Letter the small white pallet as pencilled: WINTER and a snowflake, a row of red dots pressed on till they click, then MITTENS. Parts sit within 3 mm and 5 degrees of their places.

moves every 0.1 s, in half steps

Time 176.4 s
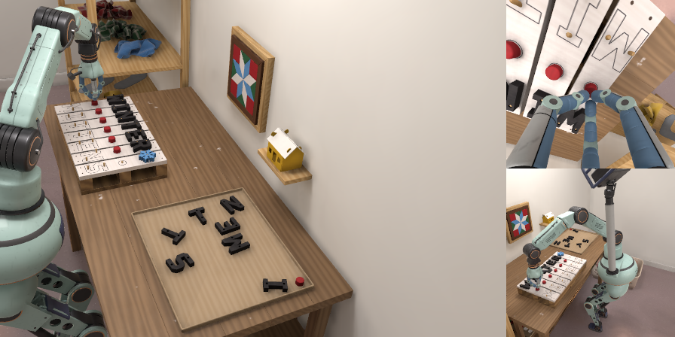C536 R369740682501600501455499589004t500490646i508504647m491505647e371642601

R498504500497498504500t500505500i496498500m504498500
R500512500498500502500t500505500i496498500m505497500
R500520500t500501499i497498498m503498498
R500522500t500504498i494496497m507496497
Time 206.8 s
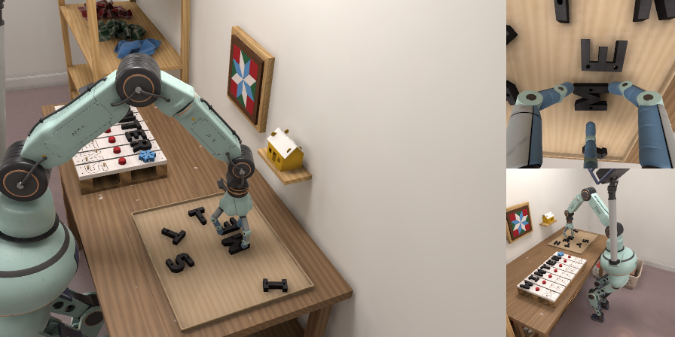C536 R512757524500600500600500506075t500463647i533519647m447531647e448635516

R500512502
R499524504
R500528502
R500526500
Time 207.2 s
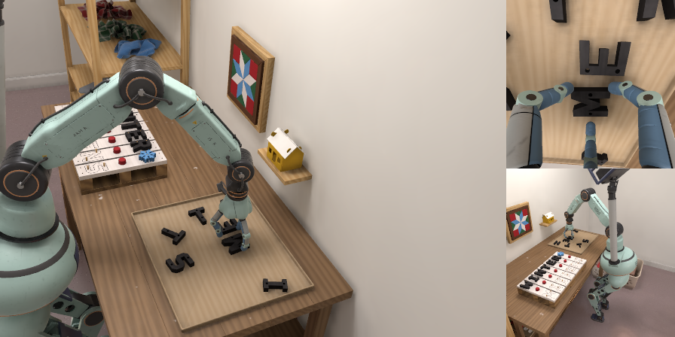C536 R512761525499600500600501506075t500463647i533519647m447531647e450637517

R500520500
R500514500
R500506500
hold
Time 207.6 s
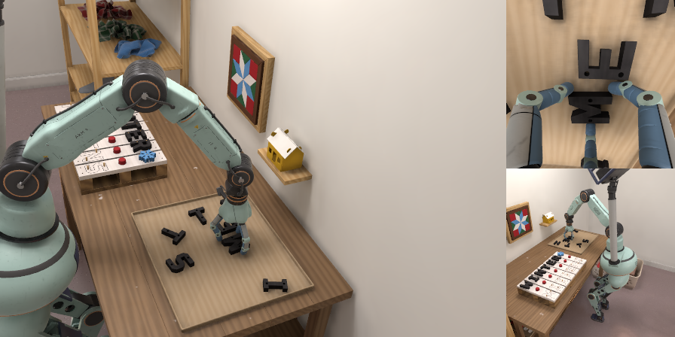C536 R512764525500600500600500506075t500463647i533519647m447531647e451639517

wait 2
Rt500506500i495497500m503498500
hold
Rt500506500i495497500
Rt500506500i495497500m503498500
